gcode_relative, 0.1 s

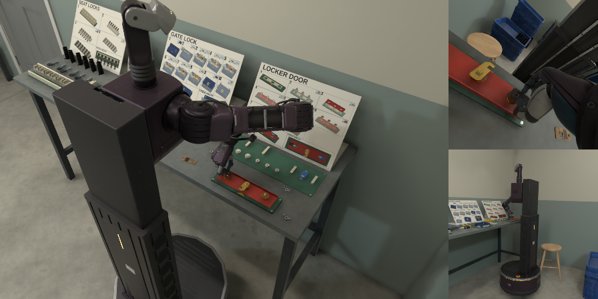R 244 -132 844, 4 -8 -100, -100 5 -5, 8, tips 15 24 91, 15 51 92, 5 38 52, -8 35 47, -18 36 42. Base. Camera -494 -653 1803, 59 43 -68, 58 -81 0

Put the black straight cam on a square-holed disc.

G91 G1 X0.2 Y-0.6 Z-1.3 A0.0 B0.0 C0.0 S0.0
